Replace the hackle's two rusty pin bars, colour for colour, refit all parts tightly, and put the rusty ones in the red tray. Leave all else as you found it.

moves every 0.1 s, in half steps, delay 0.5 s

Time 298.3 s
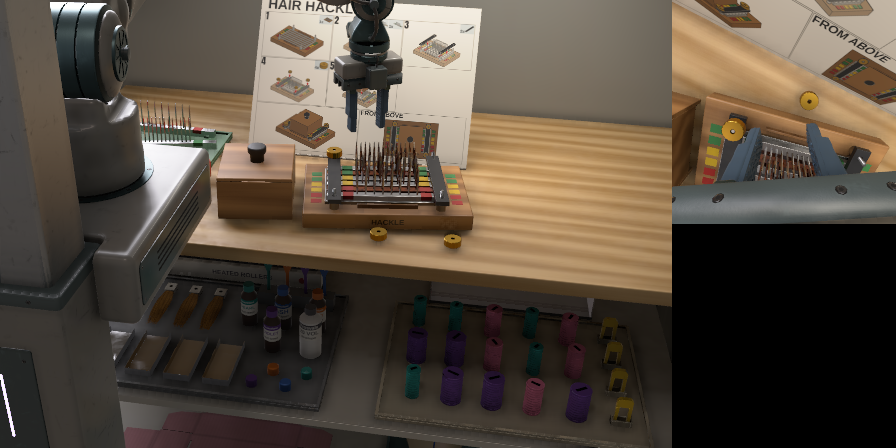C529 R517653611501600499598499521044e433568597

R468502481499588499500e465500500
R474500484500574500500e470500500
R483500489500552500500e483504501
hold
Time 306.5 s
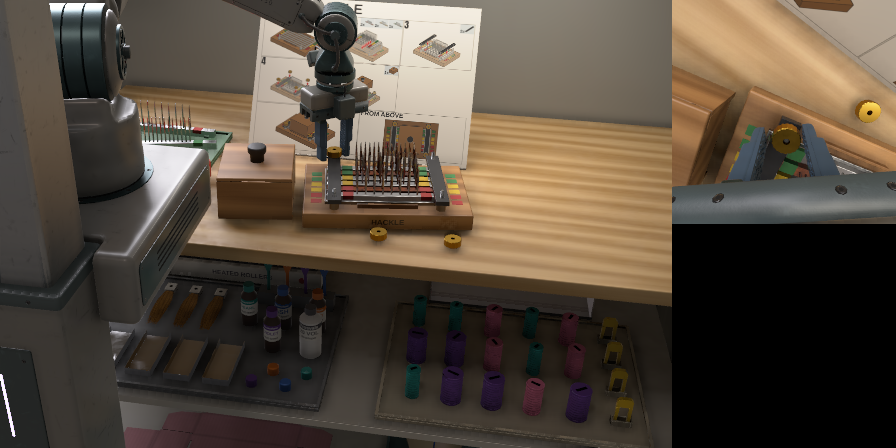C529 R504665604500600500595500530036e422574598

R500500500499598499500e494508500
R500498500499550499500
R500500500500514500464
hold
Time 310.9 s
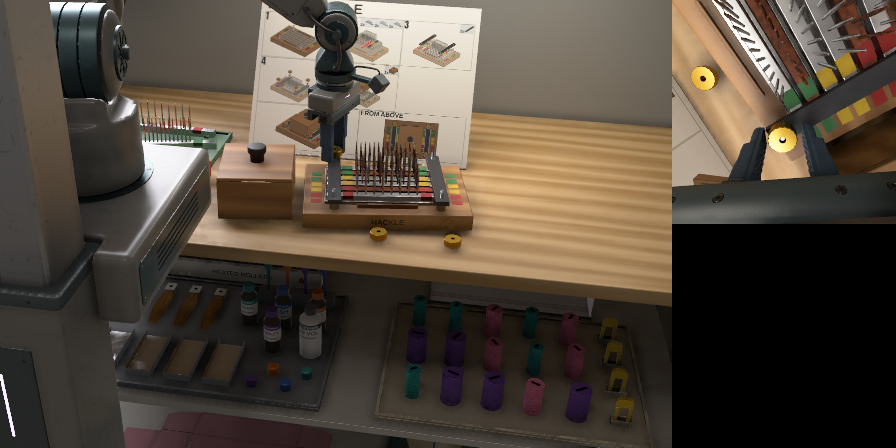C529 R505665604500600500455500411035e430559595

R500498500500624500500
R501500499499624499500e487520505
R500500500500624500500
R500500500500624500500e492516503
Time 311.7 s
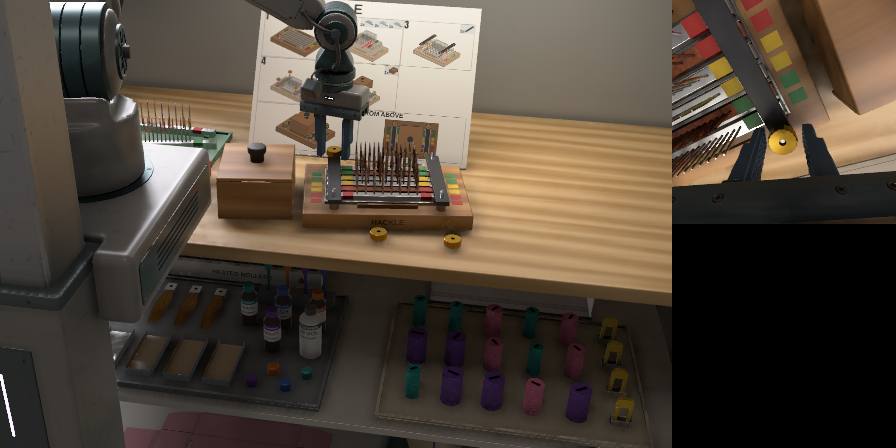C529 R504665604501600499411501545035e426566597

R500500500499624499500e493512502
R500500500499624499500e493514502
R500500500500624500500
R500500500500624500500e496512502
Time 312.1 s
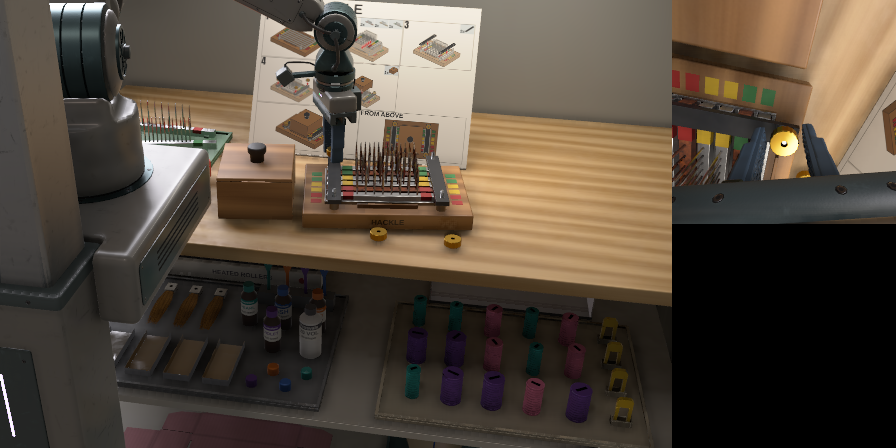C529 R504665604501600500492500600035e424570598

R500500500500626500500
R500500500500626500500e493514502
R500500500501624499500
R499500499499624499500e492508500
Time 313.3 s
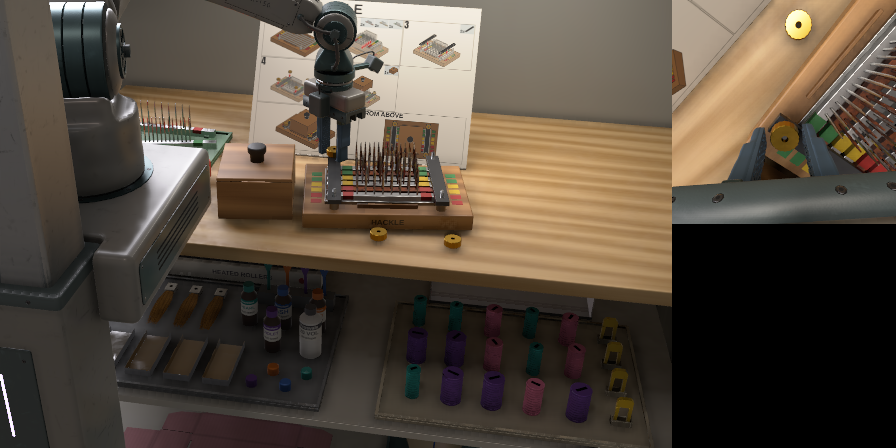C529 R504665604501600499560499420035e421577598

R500500500500490500500
R500500500500450500500e497506500
R500500500500404500500
R500500500500380500500e501492499
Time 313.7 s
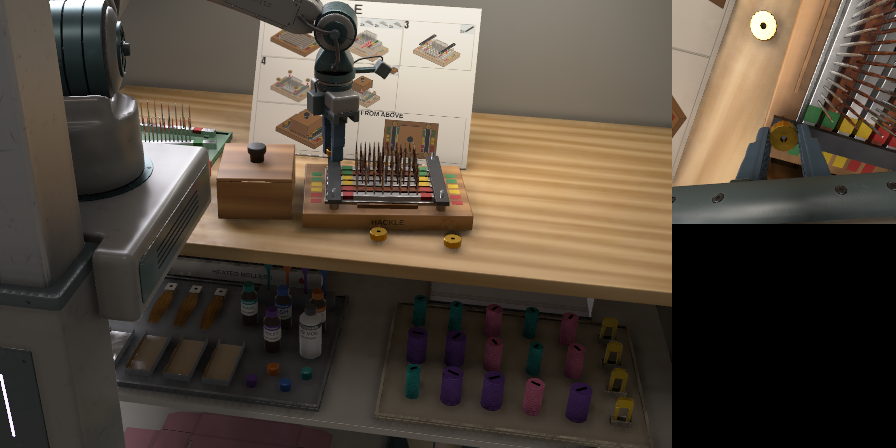C529 R504665604500600499540499408026e421576598

R499500501500376500500e503494500
R499500501500374500500
R497500503501374501500e503494500
R497500503501374501500
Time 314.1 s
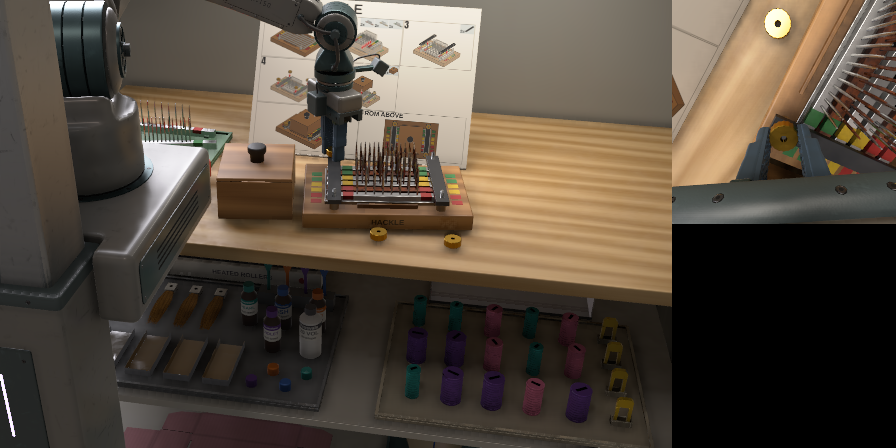C529 R504665604501600499561499420026e421576598

R494500503501374501500e501490499
R493500504500374503500
R492500503499374501500e501490499
R492500503500374503500e501490499
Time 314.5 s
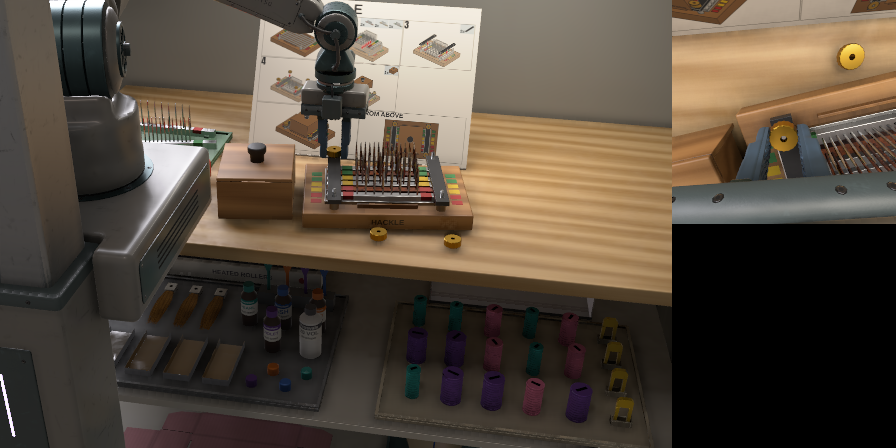C529 R505665603501600499600499508026e422575598

R490500502500374503500e504490498
R490500502500374503500e503482497
R489500500500374503500e506482497
R490500499497374503500e506482497
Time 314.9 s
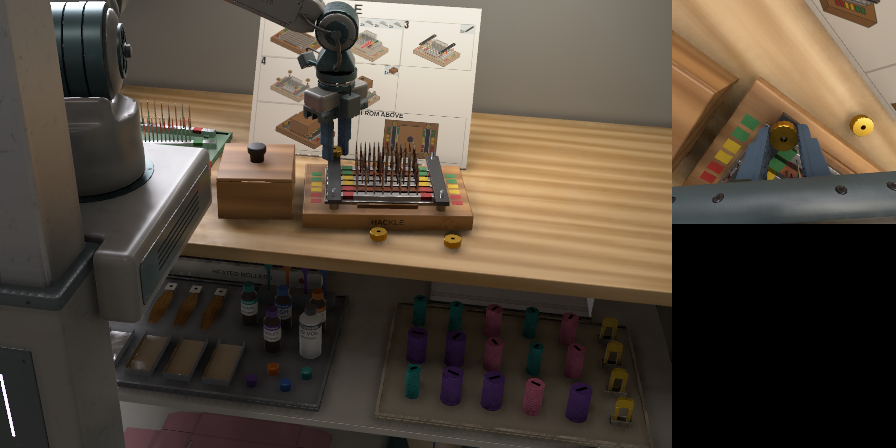C529 R505665604502600499564499576026e423573598

R489500498497374503500e506484497
R491500497497376503500e506484497
R494500497500376503500e508484497
R494500497499374501500
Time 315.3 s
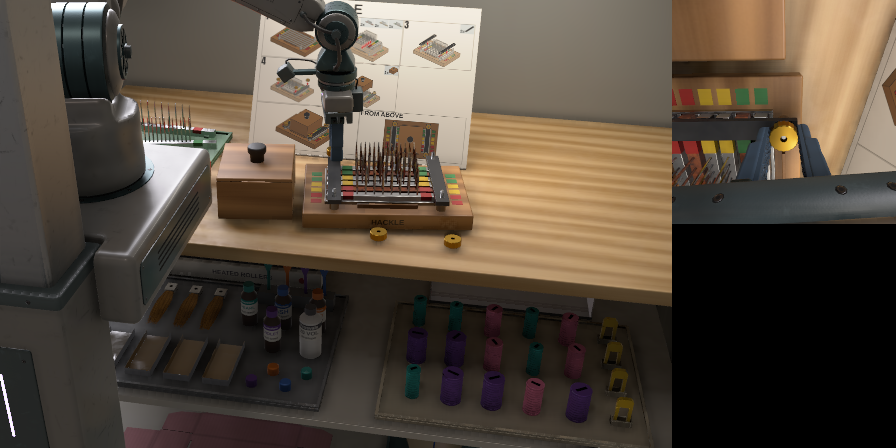C529 R506665604502600500469500595026e424570598

R494500497499374501500e510480495
R494500497499374501500e510482495
R494500497499374501500
R496500499499376501500e511478494
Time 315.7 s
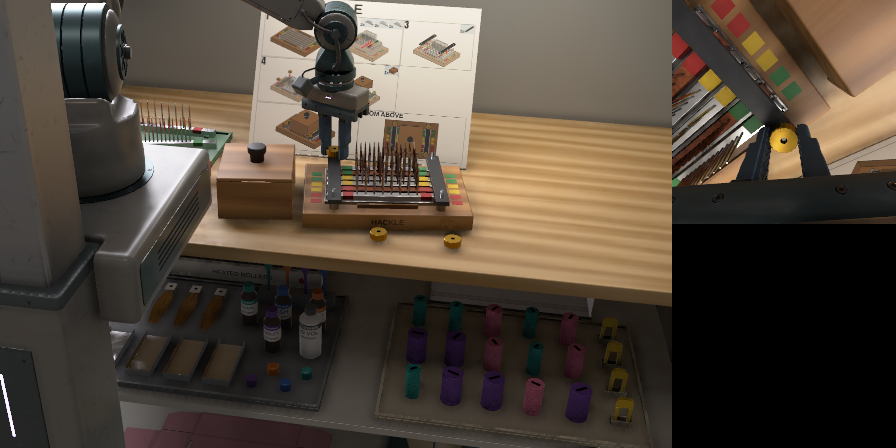C529 R505665604502600500411502545026e425567597

R496500499499384501500
R496500499499424501500e506490497
hold
R497500500499494501500
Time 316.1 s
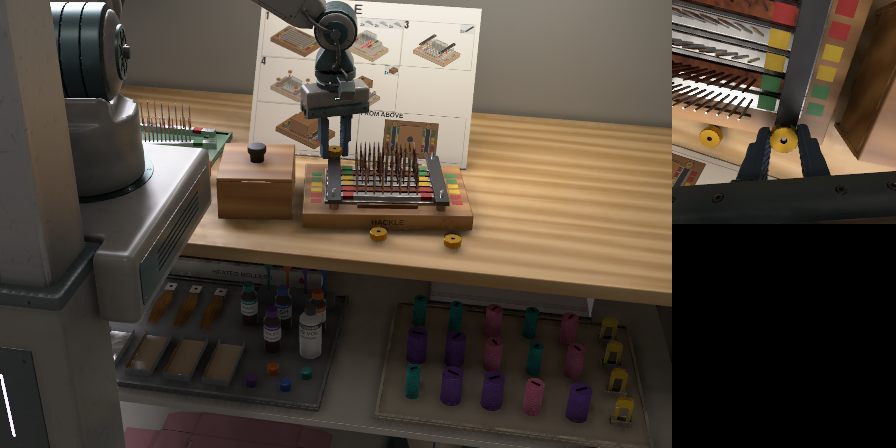C529 R505665604501600500415501448026e428562596

hold
R499500499499500501510
hold
hold
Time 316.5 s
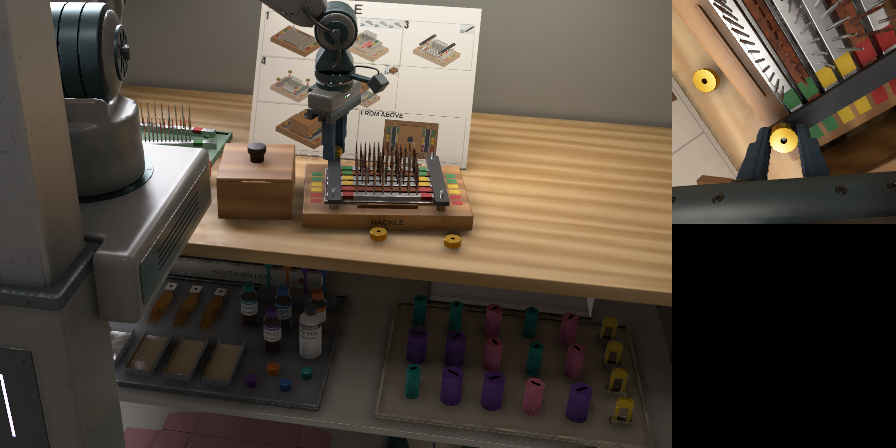C529 R505665604501600500455500411026e430560595

R500500500500500500500
R500500500500508500500
R499500499500550500500
R500500500500596500500e486520506
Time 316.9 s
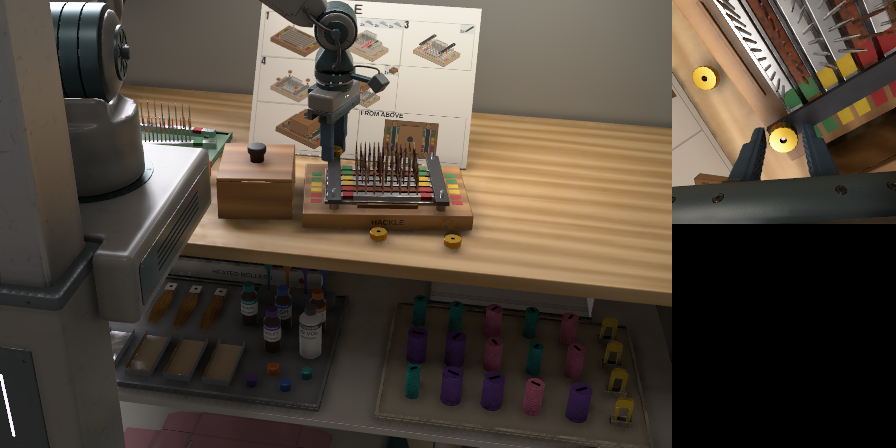C529 R505665604501600500455500411036e430560595

R500500500500620500500
R500500500500624500500e486522506
R501498499500624500500
R499500499500624500500e487520505
R500500500499624499500
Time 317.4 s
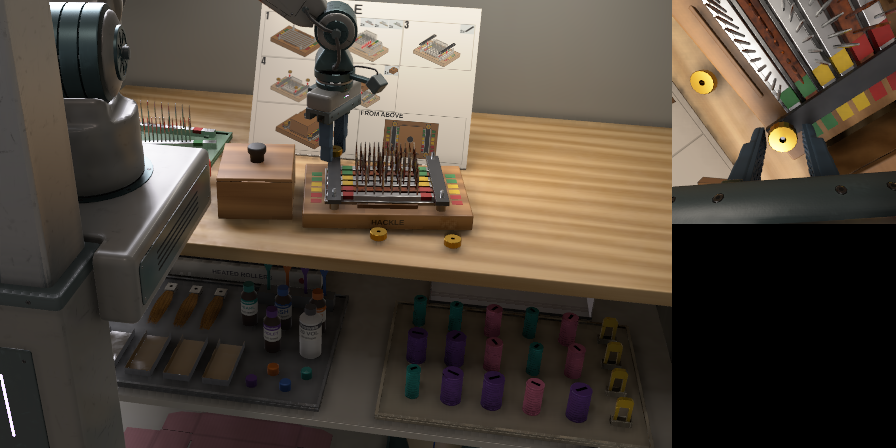C529 R504665604501600499435500424036e429561596

R500502500500624500500e490522505
R500500500500624500500
R499500499500626500500e492516503
R500498500500626500500
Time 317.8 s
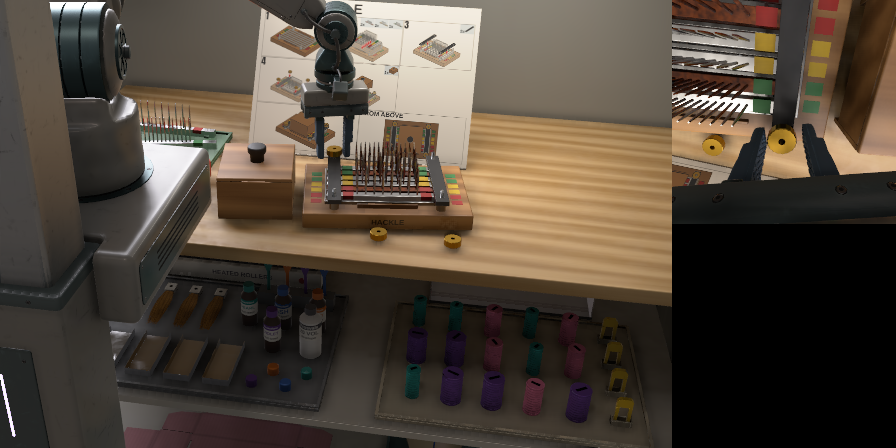C529 R505664604501600500400501502036e426565597

R500500500500624500500e494518503
R501500499500624500500
R500500500500624500500e493514502
R500498500500624500500
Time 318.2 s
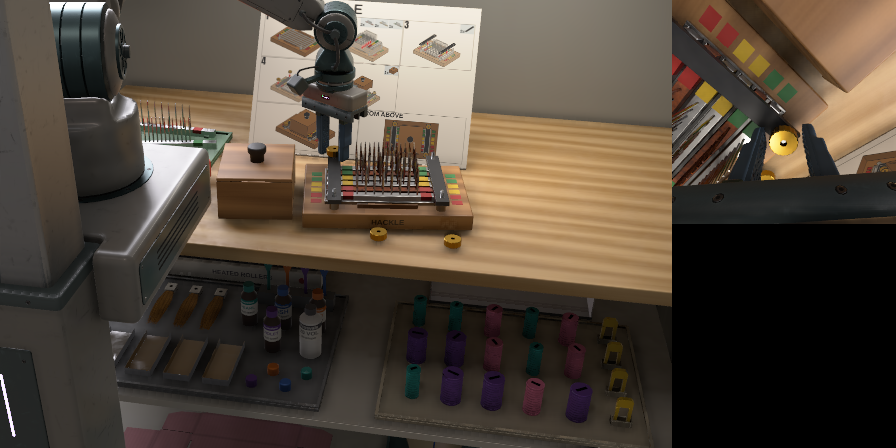C529 R504665604501600499440501580036e424569597

R500500500500624500500e493514502
R500500500500624500500
R500502500499624499500e493514502
R500500500499626499500
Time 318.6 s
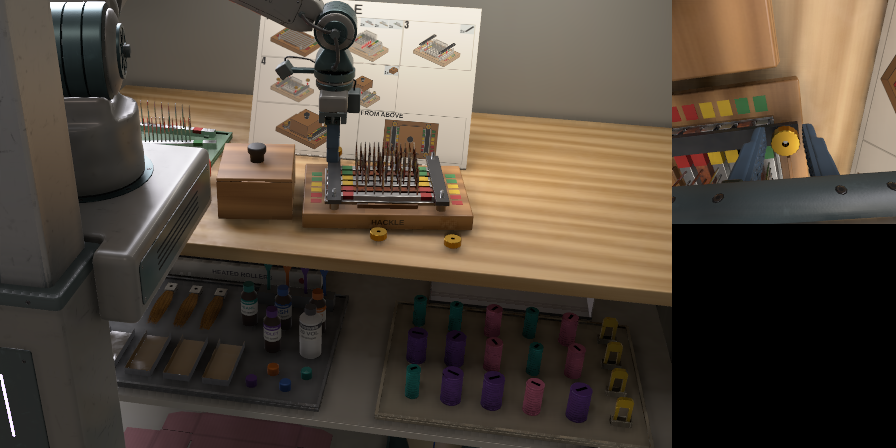C529 R504664604501600499525500597036e423572598

R500500500500626500500e493514502
R500500500501624499500
R500500500500624500500e496512502
R500500500500624500500
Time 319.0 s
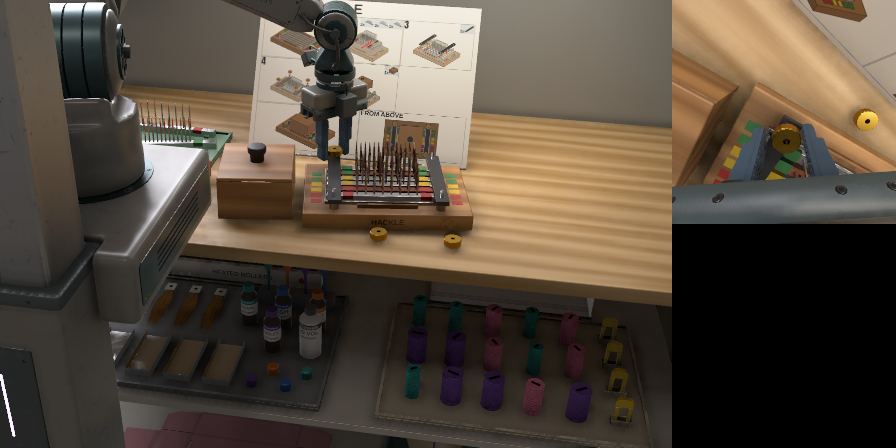C529 R504664604500600499591500541036e422574598

R500500500499616499500e494506500
R500500500500576500500
R500500500500530500464
hold
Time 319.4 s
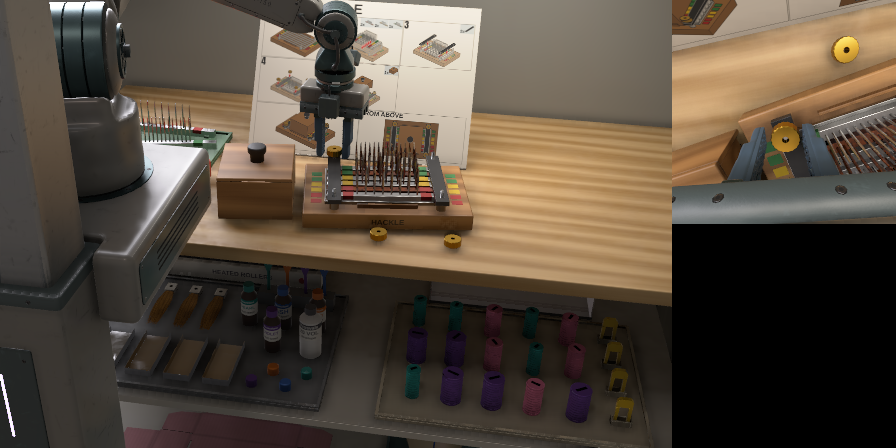C529 R504664604501600500589499454036e421576598

hold
hold
R500500500500490500500
R500500500500450500500e497500500
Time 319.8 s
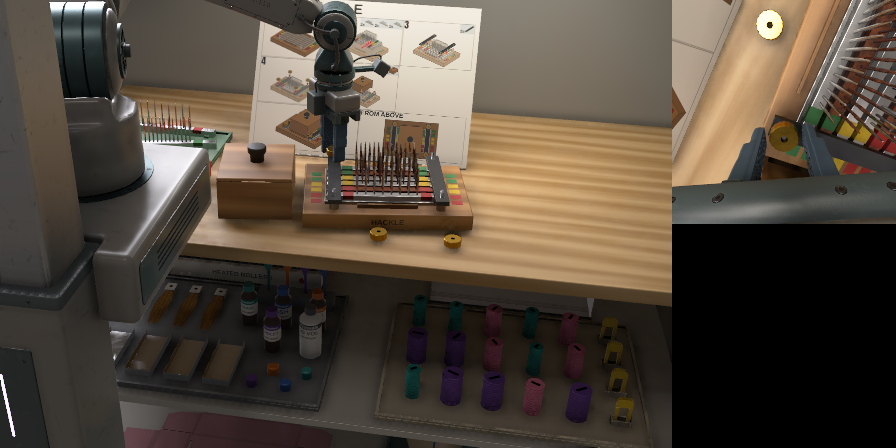C529 R504664604501600499542499409036e421577598

R500500500500404500500
R500500500500380500500e503496500
R499500501500376500500
R499500501500376500500e501492499
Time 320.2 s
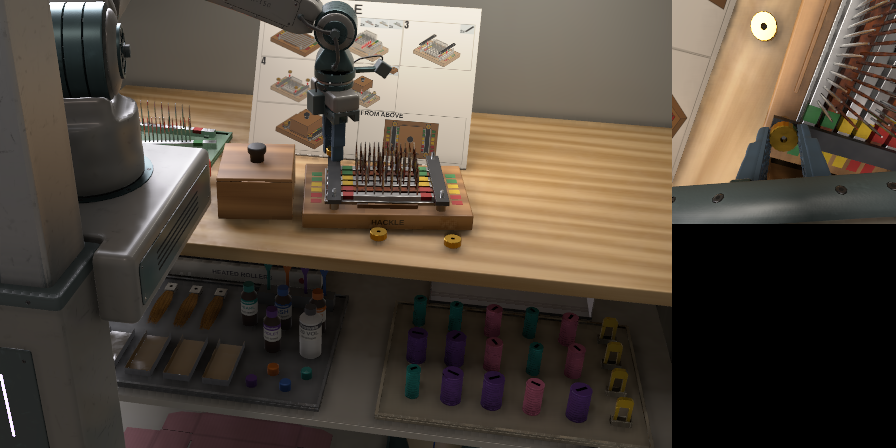C529 R504664604501600499541499409026e421577598

R497500503501376501500e501492499
R497500503501374501500
R494500503499374501500e503492500
R494500503500374503500
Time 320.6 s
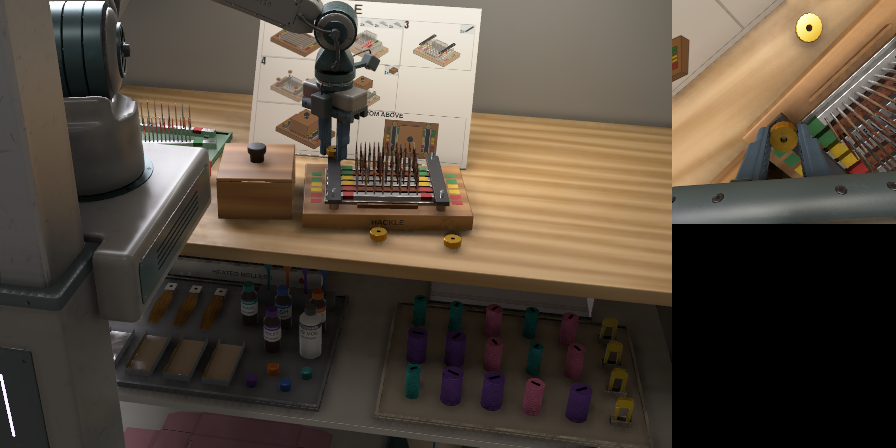C529 R505664604501600499589499454026e422575598

R493500502500374503500e501490499
R492500503500376503500
R492500500500376503500e501490499
R492500500500374503500
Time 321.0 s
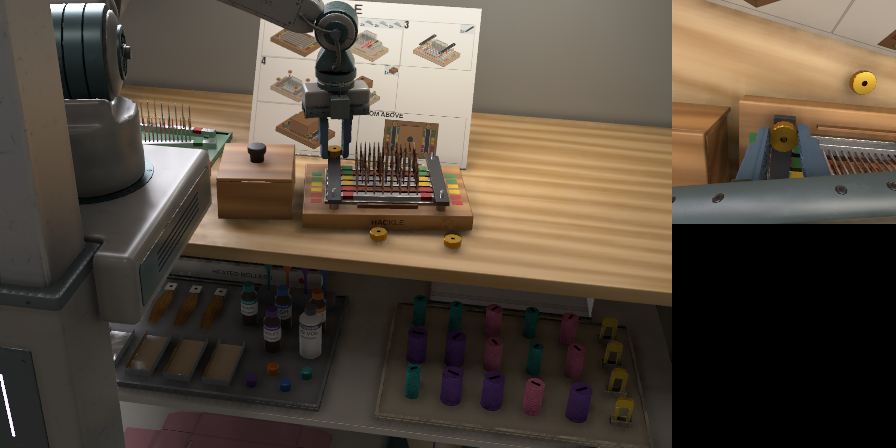C529 R505664603501600499595499531026e422574598

R490500499497374503500e504488498
R490500499497376503500e503484497
R490500499497376503500e506486497
R491500497497374503500e506484497
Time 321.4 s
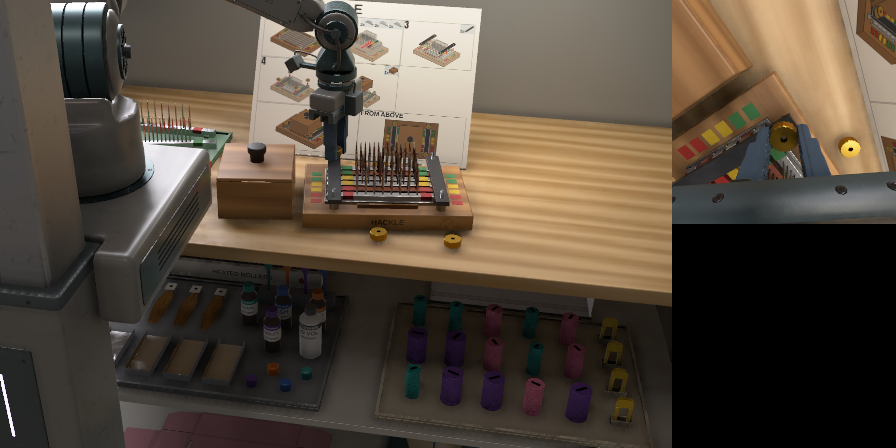C529 R506664604502600499535500594026e423572598

R493500496497374503500e506484497
R493500496499376501500e508484497
R493500496499376501500e510480495
R494500495499376501500e510482495
